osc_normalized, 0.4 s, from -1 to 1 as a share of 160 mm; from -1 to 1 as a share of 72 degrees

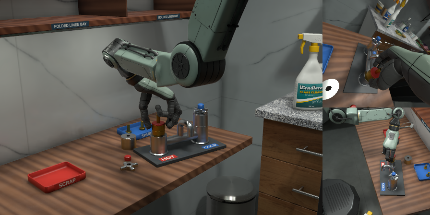R 471 -296 113, 0 0 -100, -74 -67 0, 46, tips 20 23 149, 31 89 150, 8 89 150, -13 48 80. Camera -122 720 517, 48 -83 -29, -87 -49 -1

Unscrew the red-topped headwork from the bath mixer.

[0.000, 0.000, 0.000, 0.000, 0.000, 0.000, 0.38, 0.000, 0.030, 0.000, 0.000, -0.039, 0.000, 0.001, -0.036, 0.000, 0.000, 0.000, 0.000]
